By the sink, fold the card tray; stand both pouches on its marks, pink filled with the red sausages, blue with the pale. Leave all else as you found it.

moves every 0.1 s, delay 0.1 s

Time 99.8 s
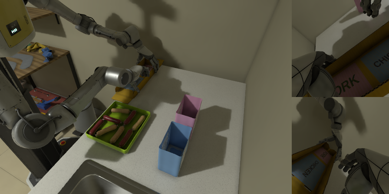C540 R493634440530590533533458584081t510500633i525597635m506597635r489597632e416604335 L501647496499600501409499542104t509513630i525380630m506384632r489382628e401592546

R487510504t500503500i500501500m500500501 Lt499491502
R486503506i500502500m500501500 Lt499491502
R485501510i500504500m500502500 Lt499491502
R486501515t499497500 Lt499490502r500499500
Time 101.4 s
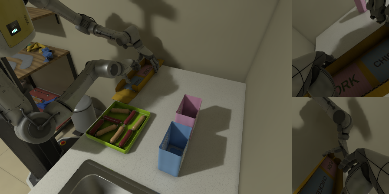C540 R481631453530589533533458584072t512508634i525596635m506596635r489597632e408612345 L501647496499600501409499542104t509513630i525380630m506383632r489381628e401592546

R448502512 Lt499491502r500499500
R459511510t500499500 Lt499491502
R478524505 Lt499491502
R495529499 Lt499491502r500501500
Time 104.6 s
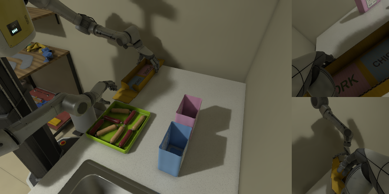C540 R453644427539578549525440576059t512508634i525583635m506583635r489583632e374609317 L501647497500600500409500542104t509511631i524378629m506383632r489382628e400592546

Rt501506500 Lt499489502
Rt501513498i500493499m500496499 Lt499489502i501511504
R501500501t500501500i501500500m500500501 Lt499489502
Rt500499500i500502500m500501500 Lt499489502
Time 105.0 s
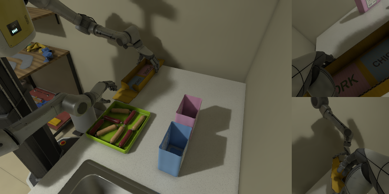C540 R453644427539578549525440576046t514520633i525581635m506582635r489583632e374609316 L501647497500600500409500542104t509510631i524378629m506382632r489382628e400592546

Rt499496501 Lt499489502
Lt499489502
Lt499489502
R501502500 Lt499489502
R503509501 Lt499489502
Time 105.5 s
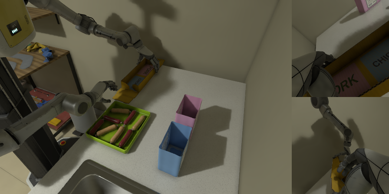C540 R453644427539578549525440576048t513518634i525583635m506583635r489583632e374609317 L501647497500600500409500542104t509510631i524378629m506382632r489382628e400592546

R506516503 Lt499489502
R508515508499500500500 Lt499489502
R509510514 Lt499489502
R510503518 Lt499489502
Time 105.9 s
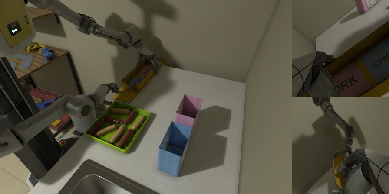C540 R456649429539579548525441577049t513518634i525583635m506583635r489583632e377610319 L501647497500600500409500542104t509510631i524378629m506382632r489382628e400592546

R509497518 Lt499489502
R506489512 Lt499489502
R503482507 Lt499489502
R502479504 Lt499489502
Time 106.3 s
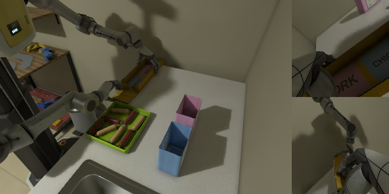C540 R459648436539579548525441577049t513518634i525583635m506583635r489583632e380613326 L501647497500600500409500542104t509510631i524378629m506382632r489382628e400592546

R502478505 Lt499489502
R507477508 Lt499489502
R513476511t500502500 Lt499489502
R518477514 Lt499489502
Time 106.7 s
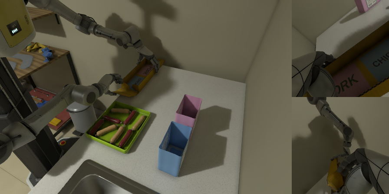C540 R461639438539579548525441577050t513517634i525583635m506583635r489583632e382614327 L501647497500600500409500542104t509510631i524378629m506382632r489382628e400592546

R519480517 Lt499489502
R518485519 Lt499489502
R517488520 Lt499489502
R516492519t501503499 Lt499489502
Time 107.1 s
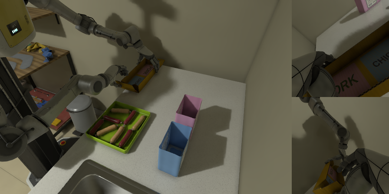C540 R468631445539579548525441577050t513517634i525583635m506583635r489583632e391614333 L501647497500600500409500542104t509510631i524378629m506382632r489382628e400592546

R514496517 Lt499489502
R510498514 Lt499489502
R506499511t500503500 Lt499489502
R505500510 Lt499489502
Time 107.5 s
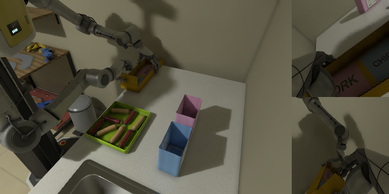C540 R473629452538579548525441577048t513519633i525583635m506583635r489583632e397615340 L501647497500600500409500542104t509510631i524378629m506382632r489382628e400592546

R505502510 Lt499489502
R506506510 Lt499489502
R506506510t501508500 Lt499489502
R503496505 Lt499489502
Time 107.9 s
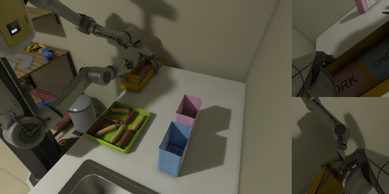C540 R475629456538579547526442577053t513514634i525583635m506583635r489583632e399616344 L501647497500600500409500542104t509510631i524378629m506382632r489382628e400592546

R499483498t501505500 Lt499489502
R494478487 Lt499489502
R489482476t500502500i500499500m500499500r500498500e491497480 Lt499490502
R484493465500500500500t500503500i500496500m500496500r500495500e482495469 Lt499489502
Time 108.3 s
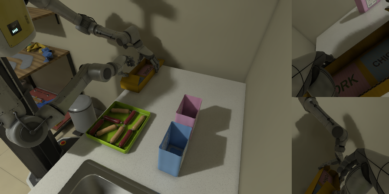C540 R475624456539579547525441577045t514522634i525583635m506583635r489583632e400615343 L501647497500600500409500542104t509510631i524378629m506382632r489382628e400592546

R480504458499500501500t500502500e477492460 Lt499489502
R479509454i500496500m500496500e475488456 Lt499490502
R479512455499500501500t500502500i500499500m500500501e475485456 Lt499490502
R482519461499501501500t501509499i500496500m500499500e477485464 Lt499490502
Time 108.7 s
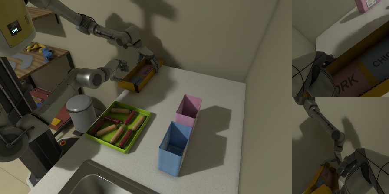C540 R469623442538580547525442577039t514524634i525579635m506579635r489579632e391612328 L501647497500600500409500542104t509510631i524378629m506382632r489382628e400592546

R486527470498501501500t499500500i500499500e480489474 Lt499490502
R493530483498500501500t499496500m500499500e488495488 Lt499490502
R498528495e495500499 Lt499490502
R500517500499500501500i500501500e499502503 Lt499490502
